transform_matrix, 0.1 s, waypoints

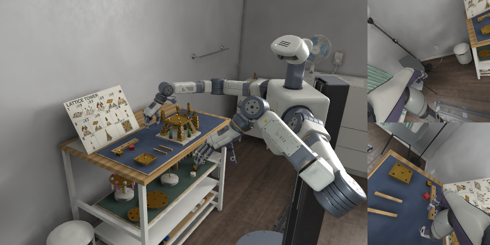R 678 -318 123, 3 -13 -99, 80 60 -6, 26, tips 15 18 124, 15 74 125, 6 44 74, -10 40 66, -22 39 59. L 405 363 299, 0 0 -100, -100 0 0, 96, tips 15 12 123, 21 -106 124, 4 -106 125, -13 -107 122, -28 -104 102. Base. Camera 530 1212 806, -2 -92 -40, -100 1 1
right matrix: -0.602 0.798 0.028 0.678 0.789 0.600 -0.129 -0.318 -0.119 -0.056 -0.991 0.123; gripper: 0.026; thumb: 0.015 0.018 0.124; index: 0.015 0.074 0.125; middle: 0.006 0.044 0.074; ring: -0.010 0.040 0.066; little: -0.022 0.039 0.059
left matrix: 0.000 -1.000 0.000 0.405 -1.000 0.000 0.001 0.363 -0.001 0.000 -1.000 0.299; gripper: 0.096; thumb: 0.015 0.012 0.123; index: 0.021 -0.106 0.124; middle: 0.004 -0.106 0.125; ring: -0.013 -0.107 0.122; little: -0.028 -0.104 0.102
base: 0.000 0.000 0.000

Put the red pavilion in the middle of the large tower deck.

right matrix: -0.417 0.906 0.075 0.762 0.883 0.424 -0.203 -0.261 -0.216 -0.019 -0.976 0.091; gripper: 0.025; thumb: 0.015 0.019 0.124; index: 0.015 0.075 0.125; middle: 0.006 0.043 0.074; ring: -0.010 0.040 0.065; little: -0.021 0.039 0.059
left matrix: 0.000 -1.000 0.001 0.406 -1.000 0.000 0.000 0.363 0.000 -0.001 -1.000 0.299
